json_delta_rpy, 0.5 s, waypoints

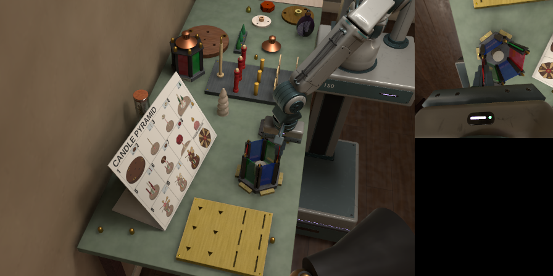R 498 -197 152, -1 0 -100, 0 -100 0, 2. Base. Camera 1329 -210 1145, -63 -16 -76, -24 97 0

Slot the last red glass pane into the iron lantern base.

{"arm": {"position": {"x": -0.9, "y": 0.7, "z": -55.5}, "rotation": {"roll": 0.0, "pitch": -0.2, "yaw": 0.0}, "grip": 0.00}}
